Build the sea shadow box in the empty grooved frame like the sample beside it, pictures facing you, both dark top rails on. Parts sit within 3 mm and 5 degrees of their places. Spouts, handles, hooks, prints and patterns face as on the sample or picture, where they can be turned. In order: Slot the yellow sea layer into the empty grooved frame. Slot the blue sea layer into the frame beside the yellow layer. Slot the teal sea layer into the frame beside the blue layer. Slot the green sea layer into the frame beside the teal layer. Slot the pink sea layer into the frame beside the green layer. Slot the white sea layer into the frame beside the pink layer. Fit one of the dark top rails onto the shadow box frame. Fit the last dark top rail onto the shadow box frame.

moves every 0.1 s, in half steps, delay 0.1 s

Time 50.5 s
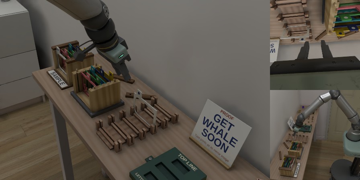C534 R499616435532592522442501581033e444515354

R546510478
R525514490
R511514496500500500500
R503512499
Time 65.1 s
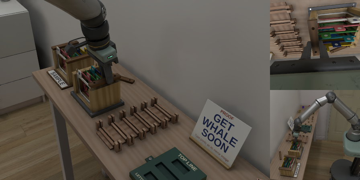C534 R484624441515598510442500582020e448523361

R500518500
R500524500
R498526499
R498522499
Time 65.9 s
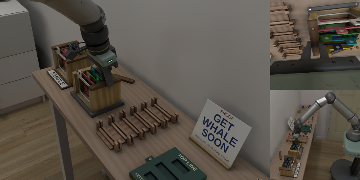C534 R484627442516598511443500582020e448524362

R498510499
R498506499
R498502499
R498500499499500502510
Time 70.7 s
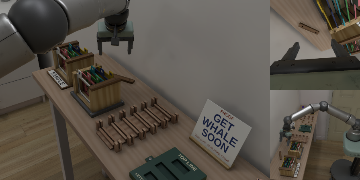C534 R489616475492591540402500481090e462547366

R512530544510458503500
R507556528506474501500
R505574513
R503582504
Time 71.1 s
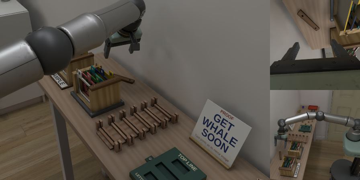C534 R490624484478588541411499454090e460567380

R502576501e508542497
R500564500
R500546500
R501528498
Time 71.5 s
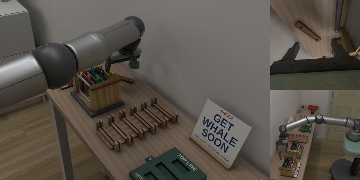C534 R491640484478588542411500454090e461576381

R500516500
R500510500500498500500
hold
hold
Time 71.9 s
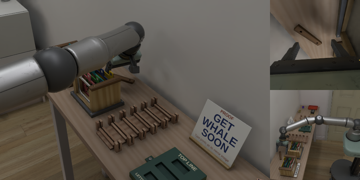C534 R491643484478588542411500454090e461578381

hold
R502508501500502500500
R502520501
R502528501
R502530501
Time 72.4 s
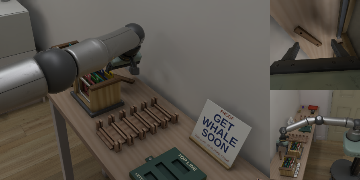C534 R491645484478588542411500454090e460580381

R500526500
R499516502
R500508500
R500506500
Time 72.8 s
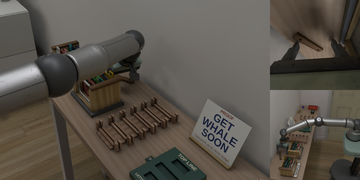C534 R491650484478588542411500454090e460583382

hold
hold
R500500500500500500484
hold
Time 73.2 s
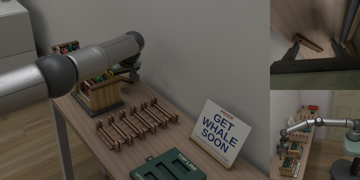C534 R491651484478588542411500454090e460583382

hold
hold
R500500500500500500482
hold
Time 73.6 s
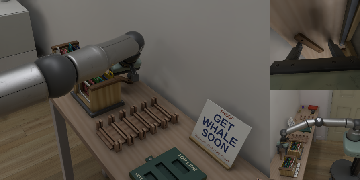C534 R491651484479588542411500454060e460583382

R500500500500500500483
hold
R500502500500500500486
hold
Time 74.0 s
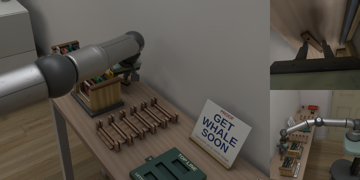C534 R491651485479588542411500454028e460583382

R500502500500500500490
R500502500500500500490
R500502500500500500490
hold
hold
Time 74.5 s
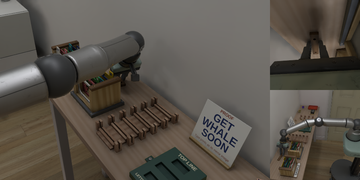C534 R491651484479588542411500454020e460583382

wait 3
R500492500
R500478500
R500456500
R500438500
R500420500
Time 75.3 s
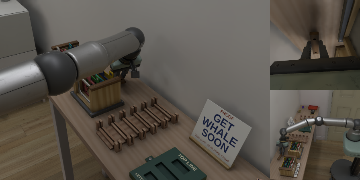C534 R491646484479588542411500454020e460580382

R500408500
R498404499
R496408500499504502500
R487426494499518502500e510444465
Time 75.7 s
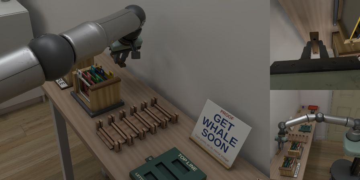C534 R491627484479588542411500454020e460570381

R476450486500532500500
R465474476500548500500
R453494473500560500500
R445502467500568500500
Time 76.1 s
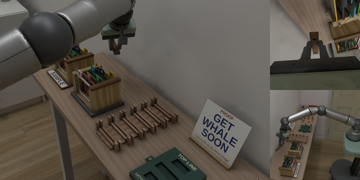C534 R486615482489588546403500477020e462554370

R439502461499576502500
R438502459499578502500e404380509
R440502458500578500500e388398526
R446500460500572500500
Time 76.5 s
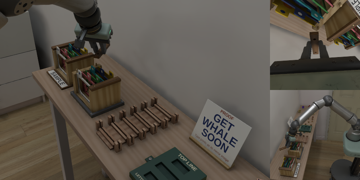C534 R473615474515588545405500531020e449527366

R452498466499564502500
R463504471499552502500
R470512479500540500500
R479516488500524500500
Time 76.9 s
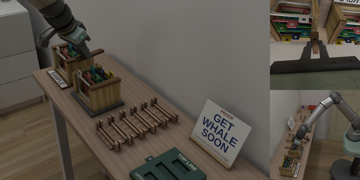C534 R463615466534588533430500571020e428514372

R490518493500512500500
R499516497
R497510501
hold
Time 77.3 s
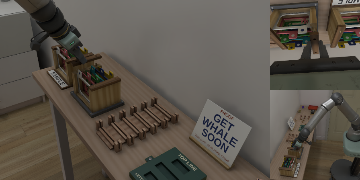C534 R461619464538588529439500580020e423514375

R500502500
hold
hold
hold
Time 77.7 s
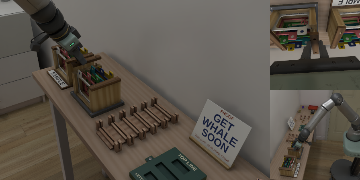C534 R461620464538588529439500579020e423514376

R500506500
R500514500
R498518499
R498516499
R500516500
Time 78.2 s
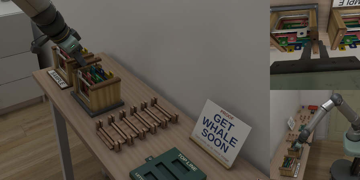C534 R460622464538588529439500579020e423515377

R500516500
R500516500
R500524500
R500524500
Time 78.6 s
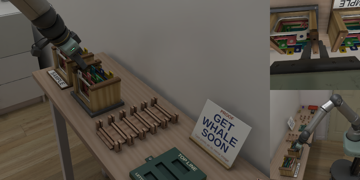C534 R461624464538588529439500579020e423516378

R500516500497500501500
hold
hold
R500508500
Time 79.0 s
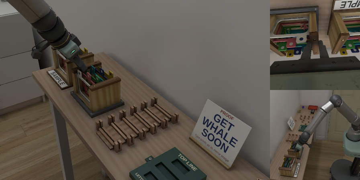C534 R460626464538588529440500580020e423517379

R500506500
R500502500
R500500500499500502510
R500500500500500500507
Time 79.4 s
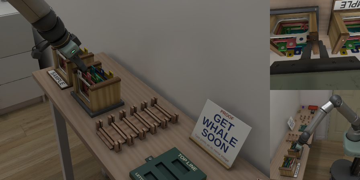C534 R460626464538588529440500580020e423517379

hold
hold
R500498500
R500490500
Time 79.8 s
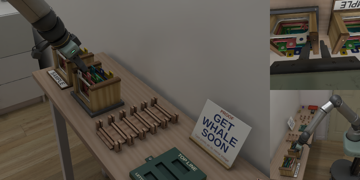C534 R460626464538588529440500580027e423517379

R500480500
R499480497
R495484496499502502500
R493492497499504502500
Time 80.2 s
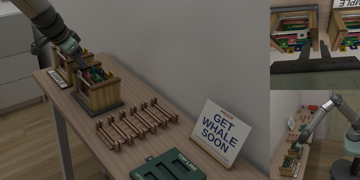C534 R460622464538588529440500580027e423515377

R493500497500504500500
hold
hold
hold
